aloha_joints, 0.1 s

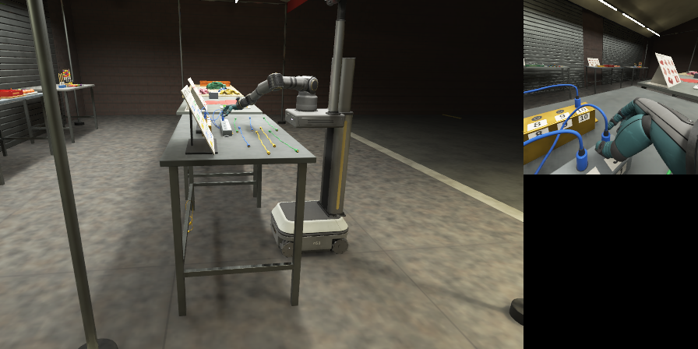R joints 145 -83 112 112 164 48 -45, 579 -183 886, 67 24 -71, 47 -87 15, 13, tips 12 21 104, 13 57 105, 6 36 62. Torso joints 576. Base. Camera 682 2098 1203, -15 -94 -31, -99 15 2
[2.522, -1.451, 1.957, 1.948, 2.860, 0.834, -0.786, 0.16, 0.012, 0.021, 0.104, 0.013, 0.057, 0.105, 0.006, 0.036, 0.062, 0.576, 0.000, 0.000, 0.000]

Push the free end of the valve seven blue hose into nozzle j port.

[2.530, -1.437, 1.952, 1.949, 2.844, 0.836, -0.787, 0.07, 0.012, 0.025, 0.104, 0.013, 0.051, 0.105, 0.006, 0.037, 0.063, 0.576, 0.000, 0.000, 0.000]
